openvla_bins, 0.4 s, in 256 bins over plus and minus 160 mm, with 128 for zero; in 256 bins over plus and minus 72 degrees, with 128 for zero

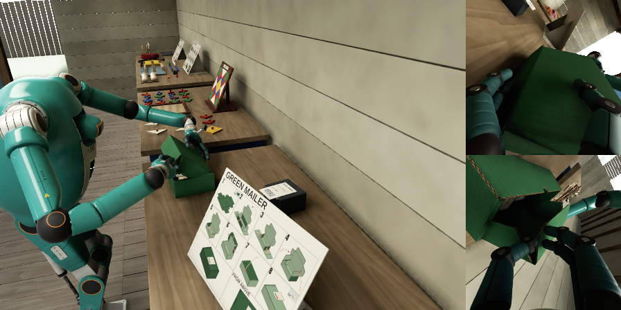R -236 29 1309, 8 -21 97, -85 -53 -4, 0, tips 0 -10 144, 12 10 145, -12 5 143. L -157 -11 1502, 25 64 -73, -60 -48 -64, 99, tips 0 59 146, 12 -57 147, -12 -57 147. Base. Camera 1500, -3 -91 -42

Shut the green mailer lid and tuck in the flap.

129 121 124 119 109 151 0 128 111 138 128 142 134 128 135 131 128 128 128 128 128 128 200 128 128 128 128 128 128 128 128 127 128 128 128
